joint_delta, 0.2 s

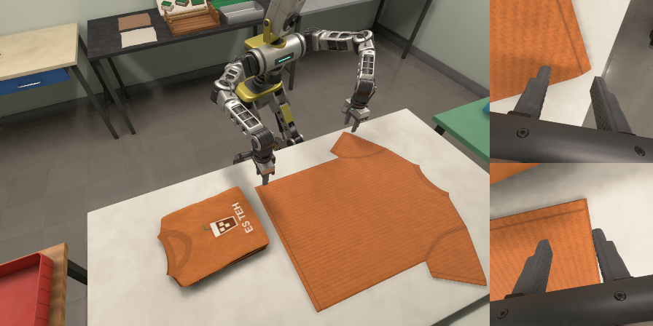R joints 112 48 -122 51 -69 88 -78, 539 -454 99, 0 0 -100, -98 22 0, 45. L joints 107 13 -112 69 112 -80 -52, 527 63 70, 0 0 -100, -98 22 0, 45. Torso joints 287. Base. Camera 1005 -814 912, -54 33 -78, 56 82 -4

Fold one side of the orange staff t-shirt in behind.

R471507497511500464503500 L479499495498485518501500
